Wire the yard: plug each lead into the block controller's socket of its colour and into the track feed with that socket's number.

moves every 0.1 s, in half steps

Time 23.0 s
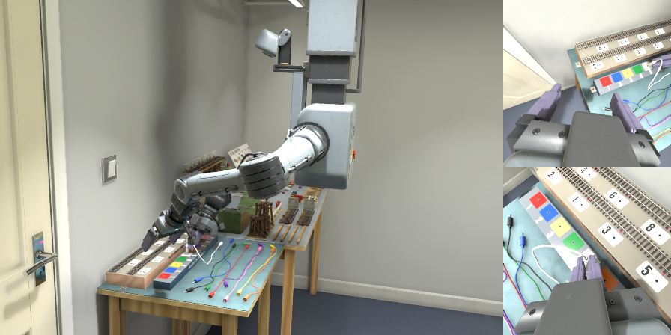C512 R443673689456579457429500571011e531611767 L430638607455577545570500571094e508562521

hold
hold
R506516501
R508526501502498496500
R511530502504498495500
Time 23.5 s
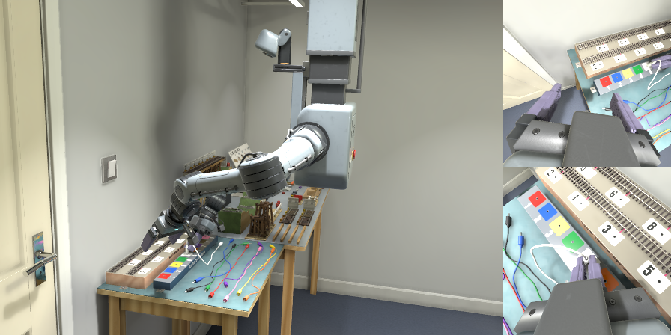C512 R443674689456579456429499570011e532612767 L430638607455577545570500571094e508562521

R512534503
R514536502
R514534502505500494500
hold
hold
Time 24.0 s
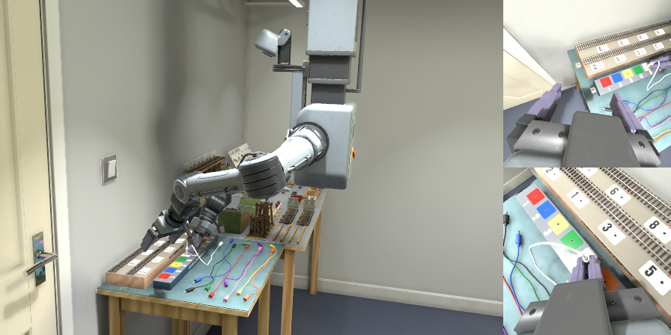C512 R443676689456578456429499570011e533612767 L429638607454577545570500571094e508562521

hold
R510520500504500495500e490496497
R504510499502500496500
R502504499500500497500
R499498498
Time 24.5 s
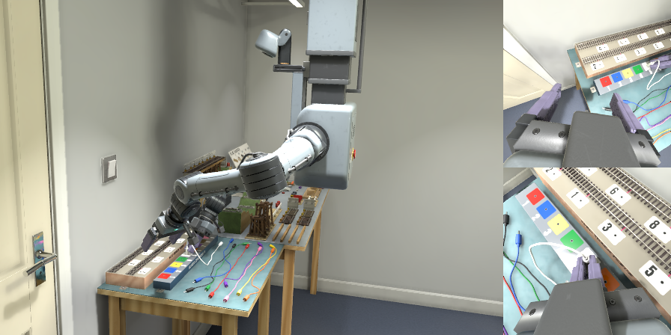C512 R443676689456579457429499570011e532612767 L430638607455577545570500571094e508562521

R498496497
hold
hold
R498498497498500501512 L501500504500504503460
R498500497 L503500510496510505460
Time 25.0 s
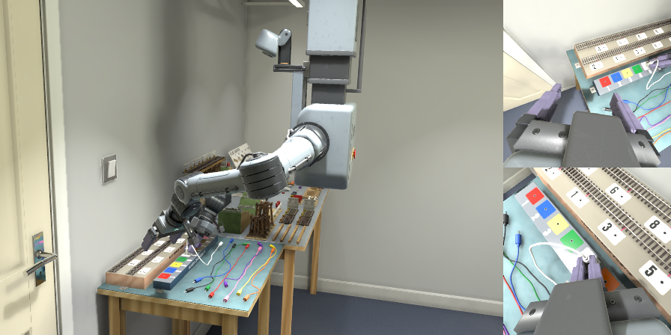C512 R443676689456579457429499571011e531611767 L430638608455576546572501569094e508562521

L510500527491524512460
L516500545487540519500
L523500565481556529460
R501502502 L529500583476568535460
L530498592475574541461
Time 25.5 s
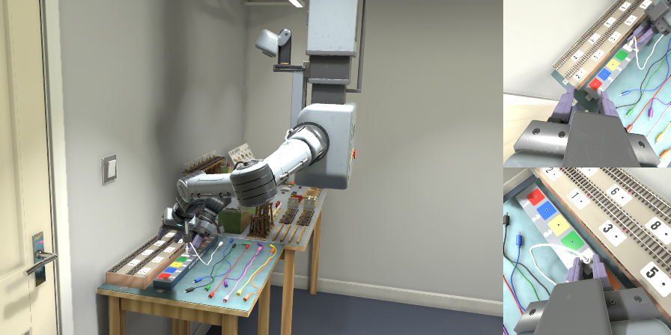C512 R443676688456579457429500571023e531612766 L436638625461575554592531525040e503567524

R501500502 L532498591478576544500
R502494503 L534500590479578545500
R508486507 L533500592480578547500
R515466517 L533500592483576547500
R525446524 L532498591484574549500
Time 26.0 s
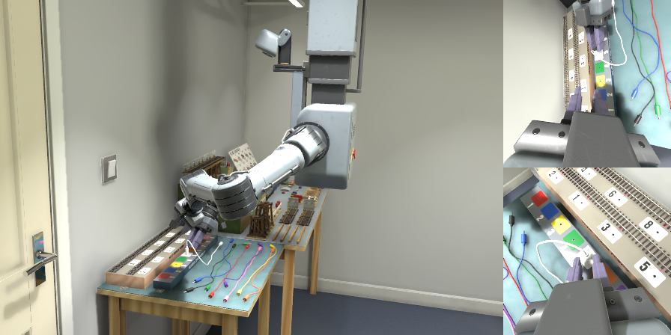C512 R446670691456579457429499571023e533610769 L444638650472571565561565455022e491578534

R530424530 L532498591485574551500e452526553
R529406536500502500500 L535500591488574551500e451522556
R524400547500506500500 L534498590491574552500
R525404558499510498500 L534500590494574552500
R529420583497516500500 L535502591495572554500
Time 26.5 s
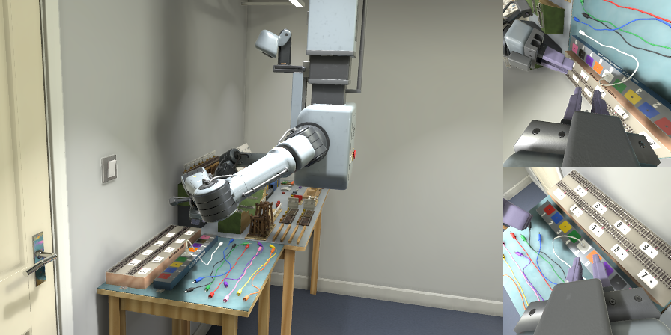C512 R453645704453578459434500575023e538600782 L453638676487568572482570431022e478585550

R534444607498522501500 L535506591497572554500
R539468620498526501500e592444561 L536522590500572554500
R538486623498526501500e599440554 L534538587503572555500
R538496626498526501500e602438544 L534560587504570556500
R538500626498528501500 L534578590507570557500
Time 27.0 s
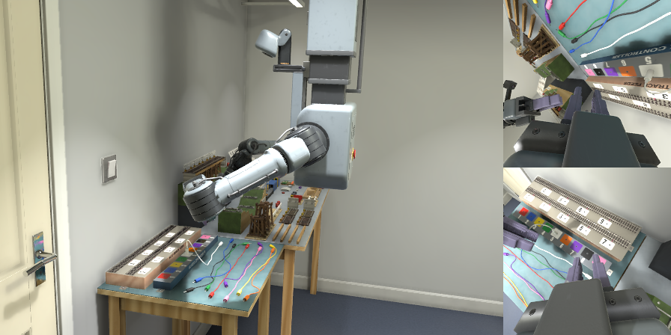C512 R463639738444577471454500589023e563585797 L462648701503564576414541469022e469592571

R540500625498528501500 L535586588510568555500
R538500619498526501500 L532584581511564552500
R531502596500520500500 L527574567510554545500
R522500571501514502500 L519560553510542535500
R512500541500508503500 L510542530505526521500
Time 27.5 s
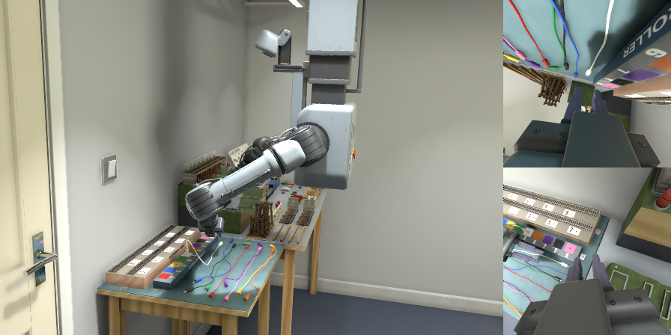C512 R471639764438577482472500596023e582567802 L470668720517562577402503520022e467598595

R506502518500504500500 L504528512503512510500
R501502504500502500500 L501520502
L502514499
L500506500
R500500500 L500502500
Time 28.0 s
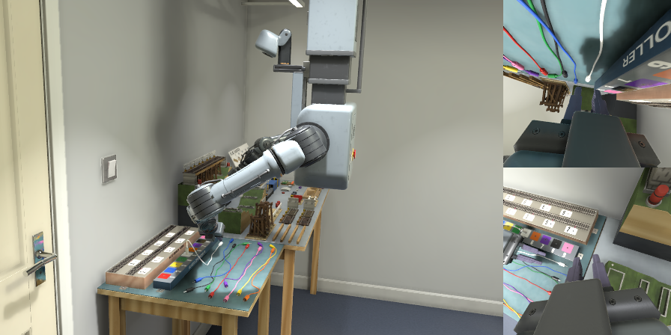C512 R472639766438576483473500596023e583565802 L470672721517561577403500522022e468600598

hold
hold
L501502504500500500495
L502502513
L507508530500502500500
L509516546
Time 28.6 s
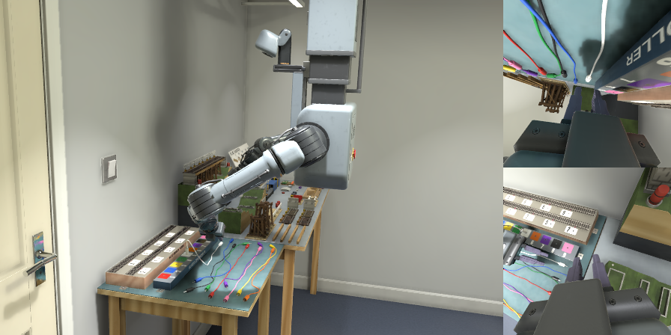C512 R472639765438576483473500596023e583565802 L471673724518561577403500523018e469600602

L511528552500502500500
L510536547500502500500
L506536532500502500500
L503532518
L501522504
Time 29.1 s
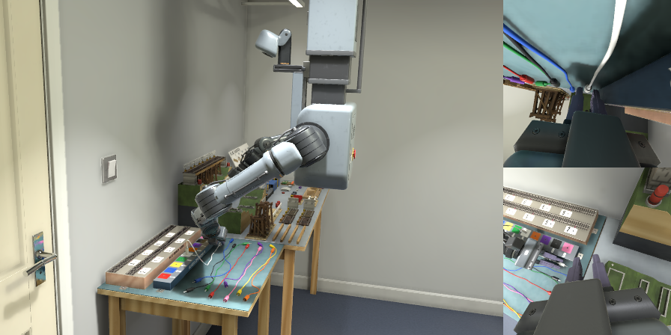C512 R472639766438576483473500596023e583565802 L473682735520561577403500525017e473604615

L500510500
L499506498
hold
L499506498498500501483
hold
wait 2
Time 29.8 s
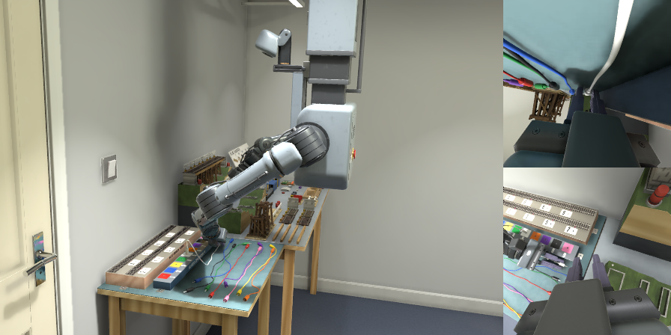C512 R472639765438576483473500596023e583565802 L473683735520561577403500525011e473605616

hold
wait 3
L497500500
L497492500
L497468500499498498500
L496442498499496496500
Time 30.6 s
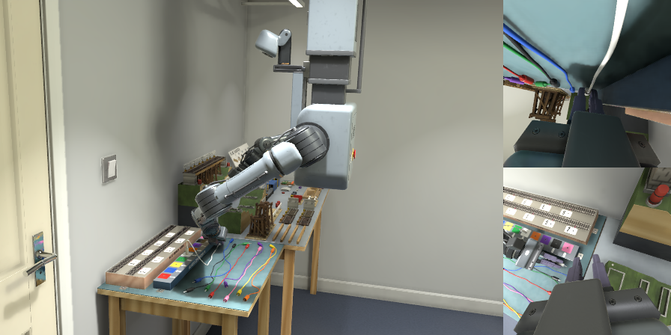C512 R472639766438576483473500596023e583565802 L473680735519562576403500524010e472603615

L490418490495488486500
L483404480489478475500
L470402470486462461500
L460412462482450449500
R500500500 L457438455479444441500
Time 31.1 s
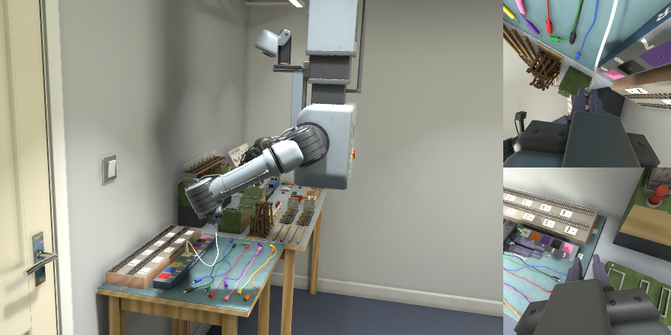C512 R472639765438576483473500596023e583565802 L466655728516564575405530495010e466596603

L454460454479440438500
L455482456482436439500
L456496460482436439500
L456500468482434439500
L458502474481434440500
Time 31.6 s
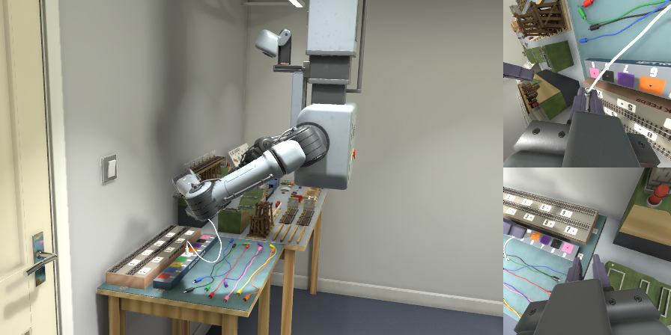C512 R471639766438576483473500596023e583565802 L454650716511569572456568441010e468598595

L462502478483434440500
L464502484485432442500
L463502490486430443500
L465502496487430442500
L467502502487430442500
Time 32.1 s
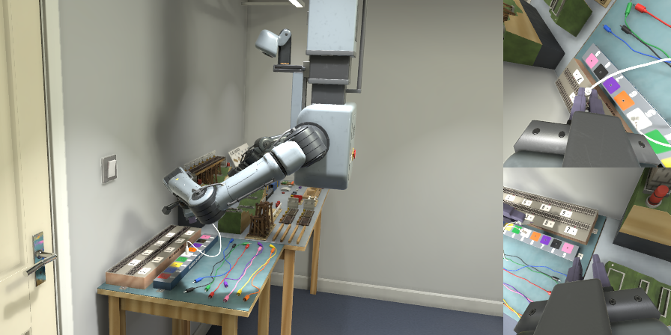C512 R471639766438576483473500596023e583565802 L444650712505573568540561431010e470602598

L469500508489430444500
L469502513490428445500
L472506513490428445500
L473516515490432450500
L476526515492440456500
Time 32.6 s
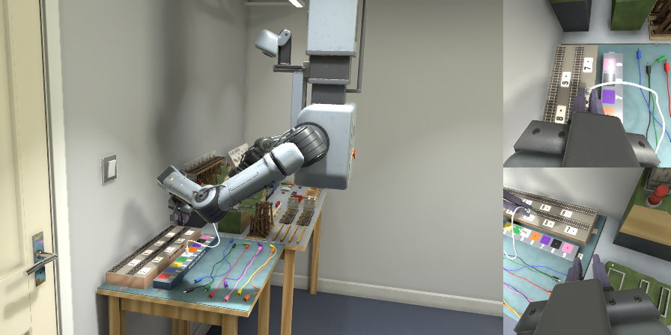C512 R471639766438576483473500596023e583565802 L435652715501578563595518475010e471604608

L483540510495454466500
L489550505497470480500
L494548502498484491500
L498538501
L498524501500498500500
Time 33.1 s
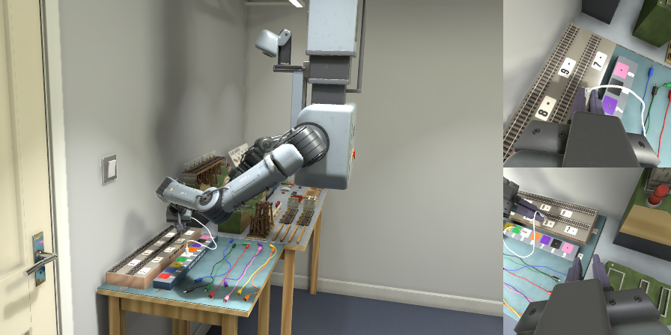C512 R472639766438576483473500596023e583565802 L433664717500579561600500500011e475607613

L499514498
L500508500
L500506500
hold
hold
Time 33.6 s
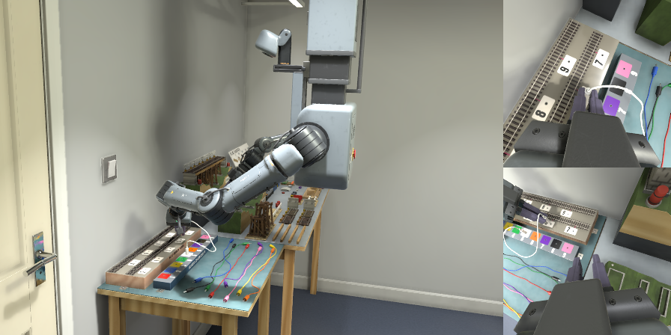C512 R471639766438576483473500596023e583565802 L432666717499579561600500501011e475607614

hold
hold
hold
hold
hold
L499502498500500497500
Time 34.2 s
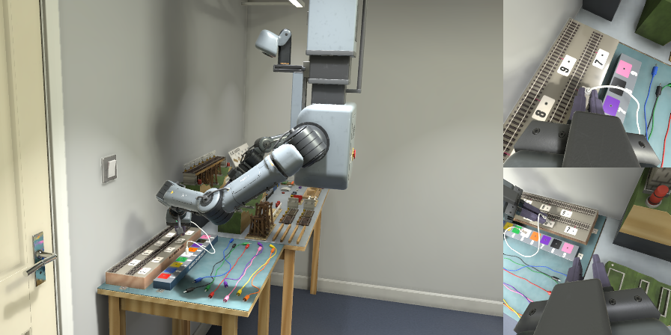C512 R471639766438576483473500596023e583565802 L433666717500579561600500501011e475607613

L498506497499500496500
L499506498
L500506500
L502508499
L502510499
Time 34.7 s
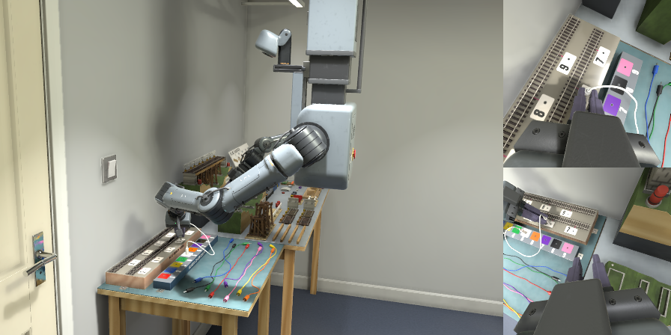C512 R471639766438576483473500596023e583565802 L432668716501579561600498501011e475607614

L502510499
L500512497
hold
L502506496
hold
hold
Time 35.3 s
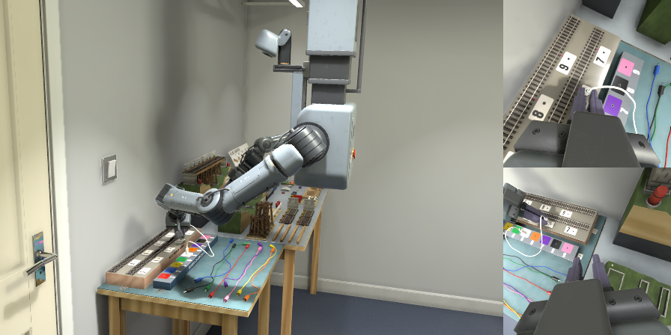C512 R471639766438576483473500596023e583565802 L432669716501579561600499501010e476608614

L502516493496500498500
L504526492
L507532490494500499500
L508536487
L508538487492500499500
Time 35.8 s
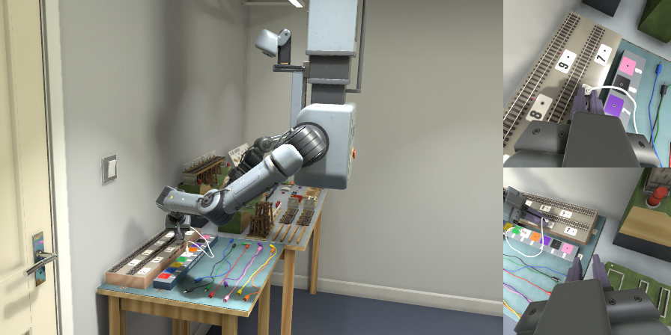C512 R471639766438576483473500596023e583565802 L432672716501578562600498501011e476609614

L508536487
hold
hold
hold
L506520491
L504512495494500499500
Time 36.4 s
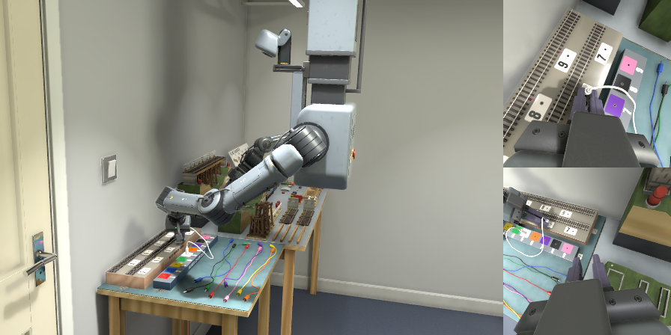C512 R471639766438576483473500596023e583565802 L432672716501579561600498501010e476608614

L502504499497500500500
L500498500
L500496500500500500500
hold
hold
L498498501500500500512
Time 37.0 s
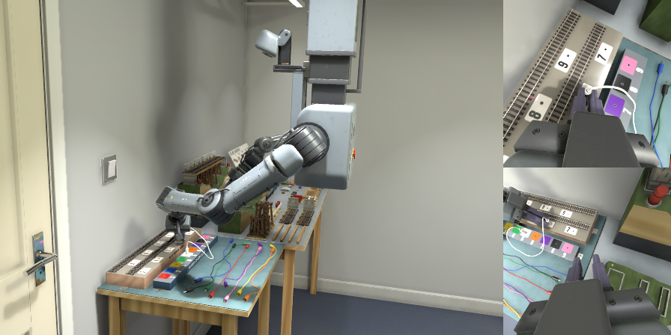C512 R471639766438576483473500596023e583565802 L432672716501579561600498501010e476608615

L498500501
hold
hold
hold
hold
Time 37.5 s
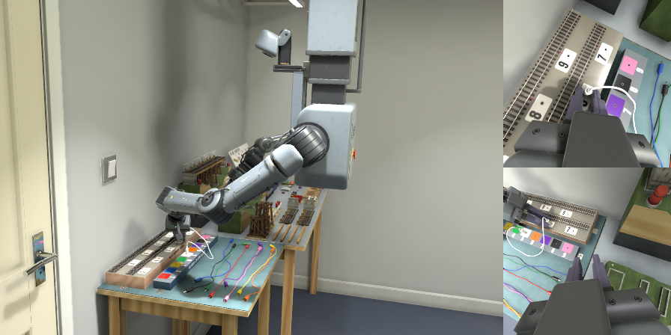C512 R471639766438576483473500596023e583565802 L432672716501579561600498501023e476608615

hold
L502500499
L502496496
L500488490
L499470478
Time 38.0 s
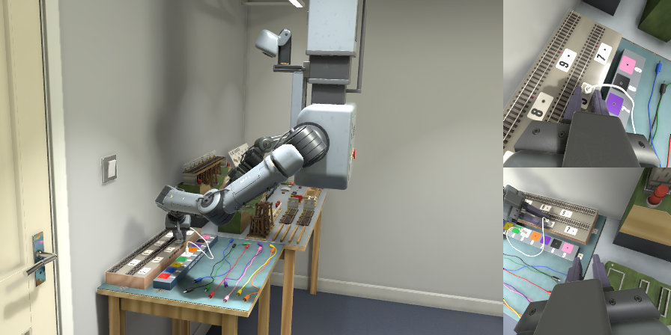C512 R471639766438576483473500596023e583565802 L432670715501579561600498501022e476608614

L498452467
L499440461500502500500
L503436463500506503500
L509444478503516510500
L518454497505528521500
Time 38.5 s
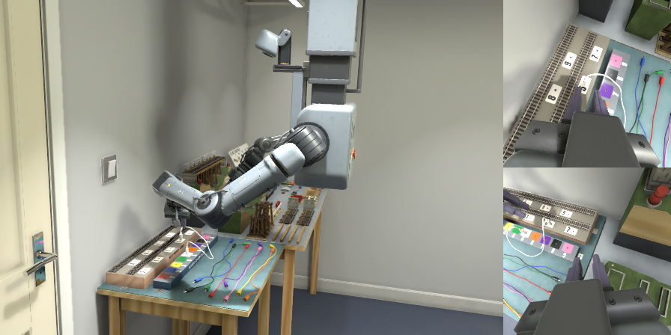C512 R471639766438576483473500596023e583565802 L434654707501578562600505492022e473607603

L528468511506546532500
L537478520509560543500
L542488524512566551500
L545494524513570555500
L547498523514570557500e494492482
